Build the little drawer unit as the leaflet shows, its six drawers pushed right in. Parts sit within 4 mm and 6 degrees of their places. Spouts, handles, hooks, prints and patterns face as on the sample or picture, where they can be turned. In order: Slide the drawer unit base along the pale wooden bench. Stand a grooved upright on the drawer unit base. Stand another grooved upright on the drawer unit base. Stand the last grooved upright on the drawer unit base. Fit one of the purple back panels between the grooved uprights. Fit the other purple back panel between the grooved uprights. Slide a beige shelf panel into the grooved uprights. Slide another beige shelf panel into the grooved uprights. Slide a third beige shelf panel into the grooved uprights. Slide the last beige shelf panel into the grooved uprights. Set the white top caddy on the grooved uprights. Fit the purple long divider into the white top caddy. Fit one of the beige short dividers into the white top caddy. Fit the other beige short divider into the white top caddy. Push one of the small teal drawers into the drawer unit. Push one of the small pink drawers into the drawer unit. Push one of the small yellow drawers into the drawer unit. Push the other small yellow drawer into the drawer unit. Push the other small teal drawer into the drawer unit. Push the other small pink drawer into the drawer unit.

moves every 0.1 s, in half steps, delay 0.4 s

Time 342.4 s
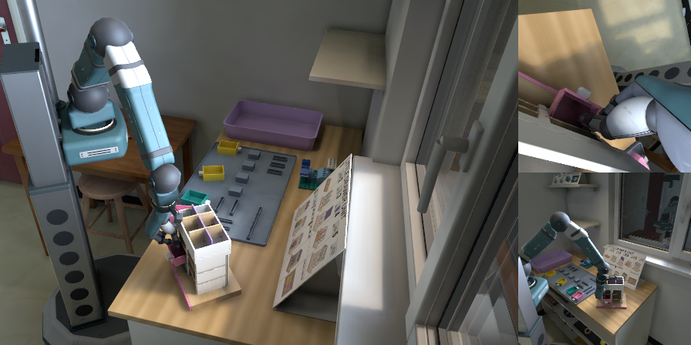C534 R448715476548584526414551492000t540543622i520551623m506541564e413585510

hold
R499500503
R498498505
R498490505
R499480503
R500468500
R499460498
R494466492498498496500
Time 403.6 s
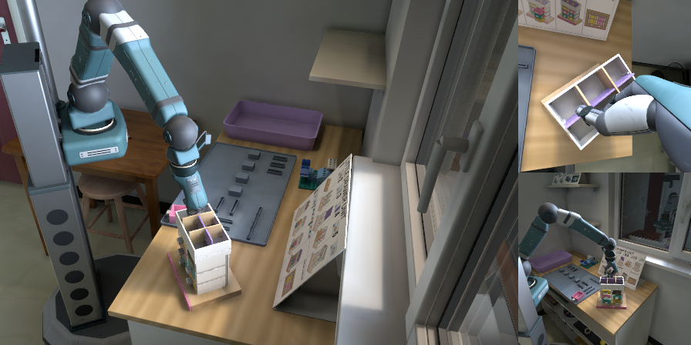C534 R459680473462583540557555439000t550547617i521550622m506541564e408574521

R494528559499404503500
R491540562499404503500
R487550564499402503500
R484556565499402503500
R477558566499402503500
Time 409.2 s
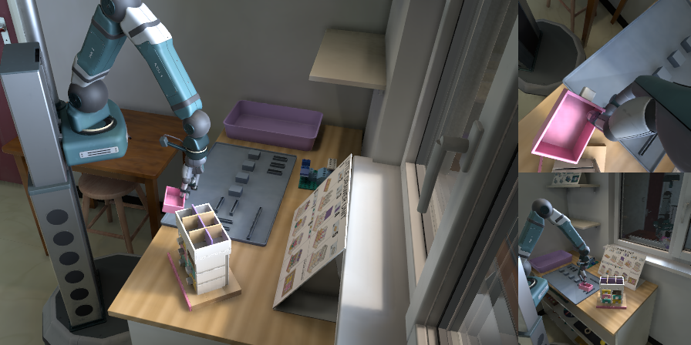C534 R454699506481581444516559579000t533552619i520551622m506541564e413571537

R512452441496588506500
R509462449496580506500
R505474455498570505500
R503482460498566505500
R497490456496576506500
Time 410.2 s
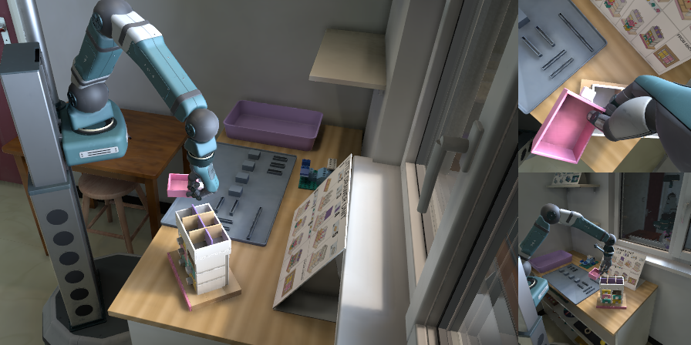C534 R458676479435574521572568485000t533552619i520551622m506541564e412576522

R478500462496594510500
R477500464494592511500
R474500468495592513500
R471500471495592513500
R468500474495594513500
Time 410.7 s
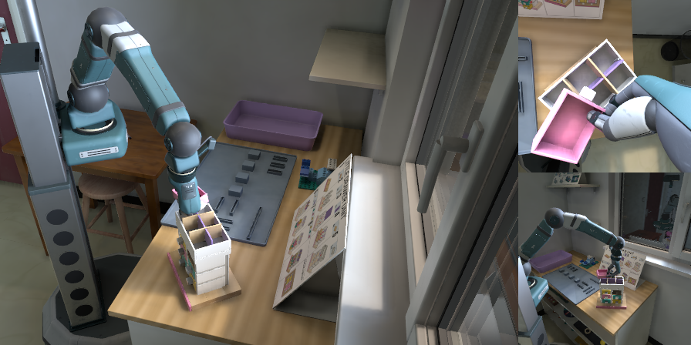C534 R455675467467571563529571435000t533552619i520551622m506541564e410580514

R466502480495594515500
R465502482495592515500
R465504484495588515500
R472516490496570512500
R479534496498552510500
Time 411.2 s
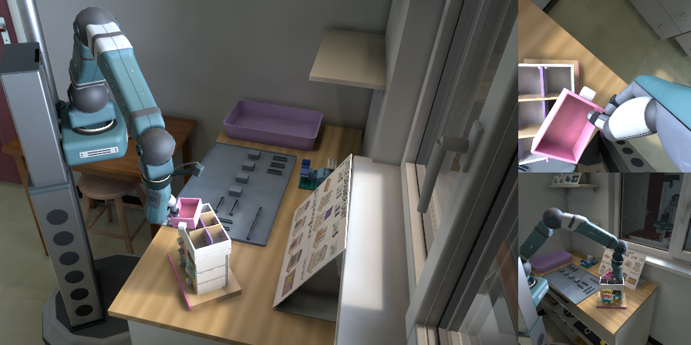C534 R449676458518573566461567437000t533552619i520551622m506541564e404579511

R486564497497538508500
R488592498498530505500
R491606499498524505500
R496600502498520505500
R510568509
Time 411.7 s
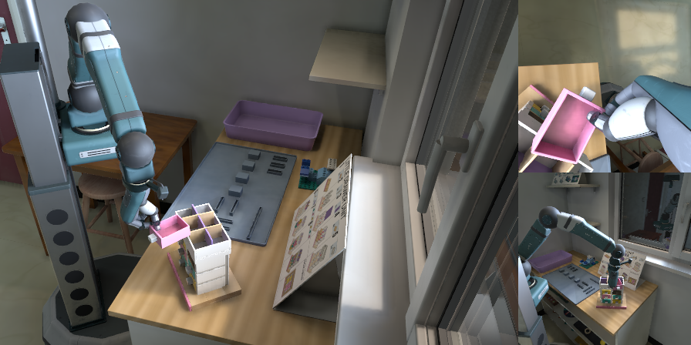C534 R442680454547579539421557477000t533552619i520551622m506541564e400577511

R522530512
R520506511
R508500503500498500500
hold
hold
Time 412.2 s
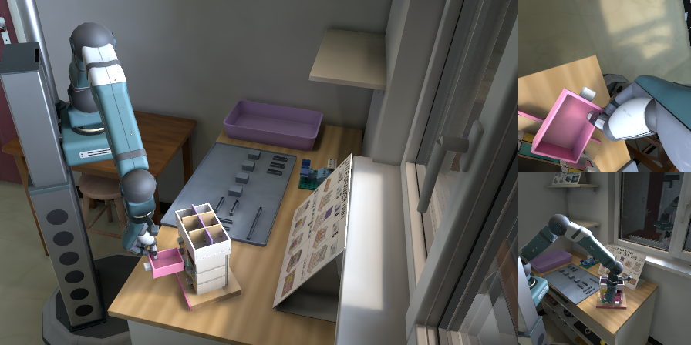C534 R440703453550582528416554494000t533552619i520551623m506541564e405586503

R504496500
R509494501500502500500
R512494502
R511496500501502502500
R506496500
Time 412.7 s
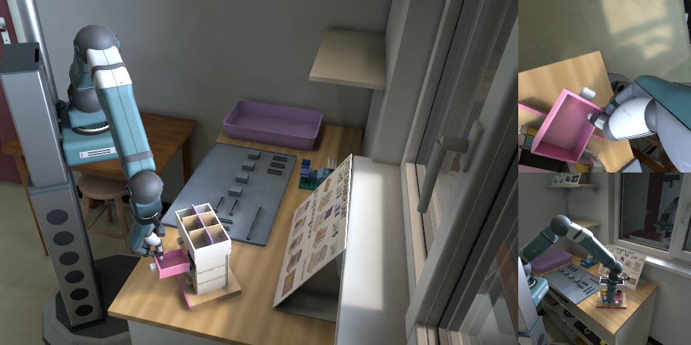C534 R443704455550582529416553493000t533552619i520551623m506541564e406587503

hold
hold
hold
R503500503
R506500504
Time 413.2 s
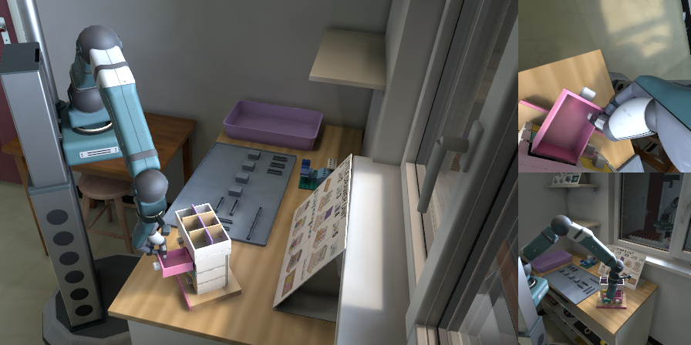C534 R445703455549582528415553494000t533552619i520551623m506541564e407587503

R509500505
R509500505
hold
R503500501
hold
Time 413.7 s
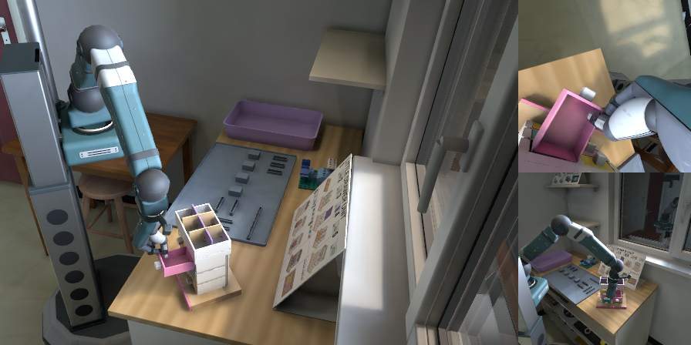C534 R446703455549583528415552494000t533552619i520551623m506541564e408587503

hold
R506500504497500499500
R514500507t493500501i500499500
R520502511
R522502512501500502500
R522502512
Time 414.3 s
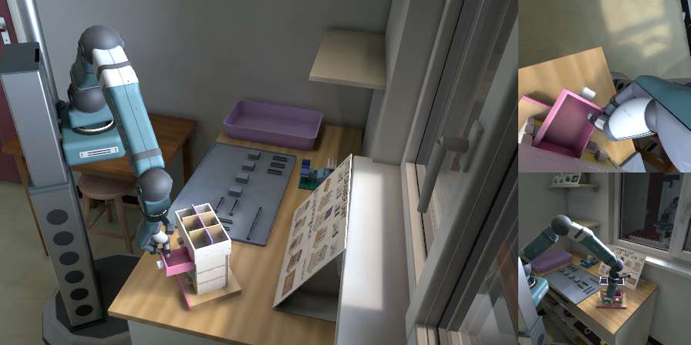C534 R447703456549583528415552494000t533552619i520551623m506541564e408587504

R522502511
R519502509498500501500
R515502509
R509500507
R503500503
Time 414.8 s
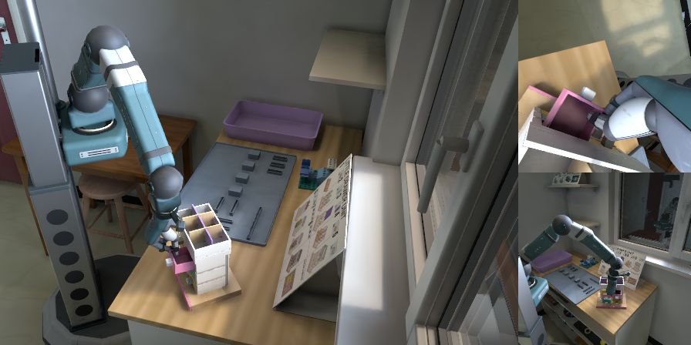C534 R453704459548583527415552493000t533552619i520551623m506541564e411588505

hold
hold
Rt504493503i500500501
Rt503490504i500501500
Rt504489504i500500499
Rt504493501i500500499
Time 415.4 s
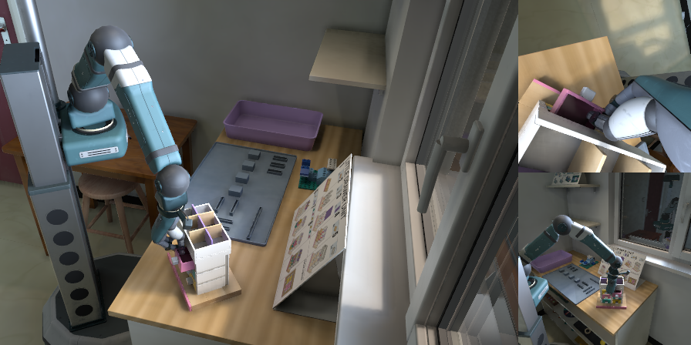C534 R456704460548584527414551493000t534552619i520551623m506541564e413588506

Rt505502498
Rt505504497
Rt505504497
Rt505502498
Rt505501499
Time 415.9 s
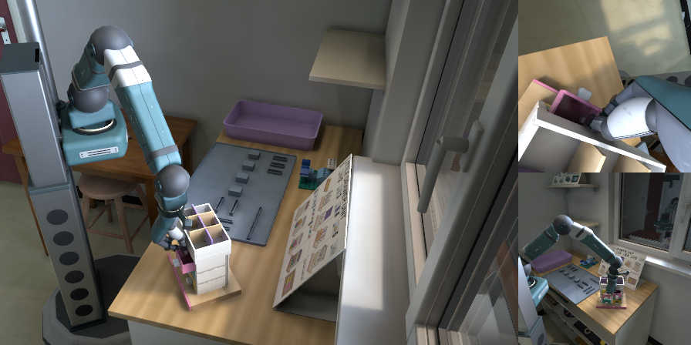C534 R456704460548584527414551493000t538542623i520551622m506541564e413588506

Rt505500499
Rt505500499
Rt505500498
Rt505500498
R497500503t504500498
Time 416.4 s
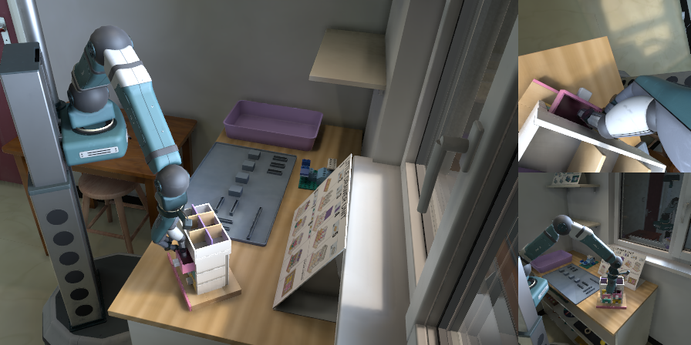C534 R456704460548584527414551493000t546546619i520551622m506541564e413588506

R497498508t504501498
R496490506
R499482503t502500499
R500468500
R500460500500498500500
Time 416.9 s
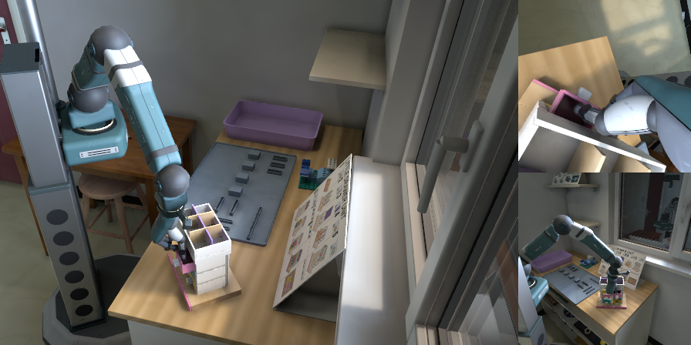C534 R456704461548584527414551493000t554546617i520551622m506541564e413588506

R492466492497496497500
R485482480492496490500
R472496459482492483500
R462504444474486478500
R461512443472486479500
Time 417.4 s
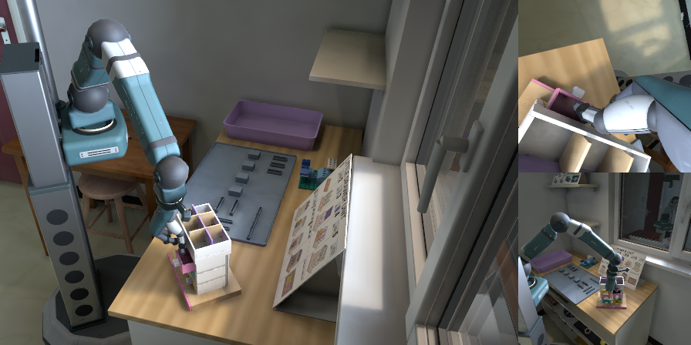C534 R455698461548584527415551493000t557546615i520551622m506541564e411585509

R467522453474488485500
R484536472484492492500
R496546491
R503548501497500499500
R503540503
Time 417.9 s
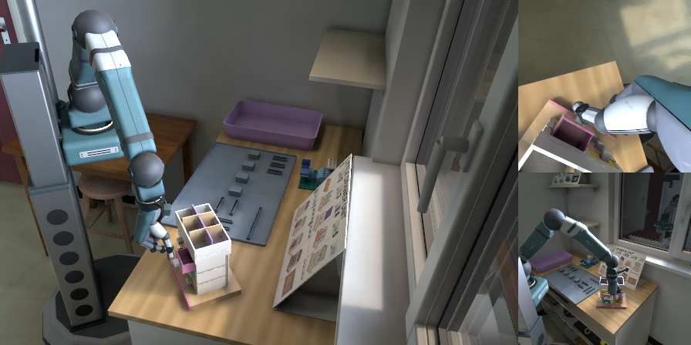C534 R448697450558580518424560476000t557546615i520551622m506541564e404580509

R501524502
R500508500500500500500
hold
hold
R509496507
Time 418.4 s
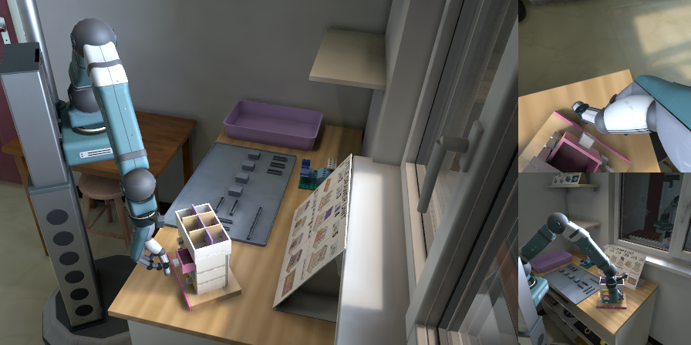C534 R447707447560579514428561468000t557546615i520551622m506541564e404584504

R522492511
R532492515502502499500
R535492518
R531492517
R525494513
R516498508
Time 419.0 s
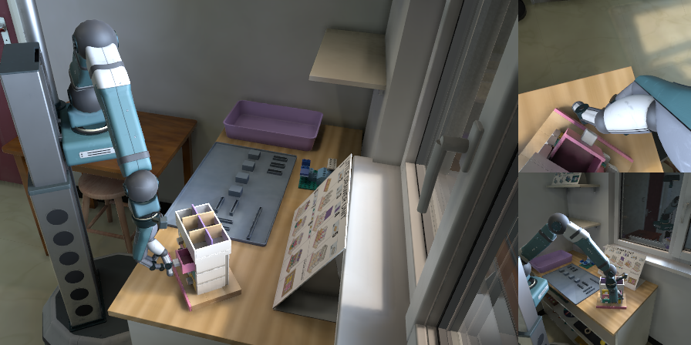C534 R449708448560578514428561468000t557546615i520551622m506541564e406585505

R510500504500498500500
R507500501
hold
hold
hold
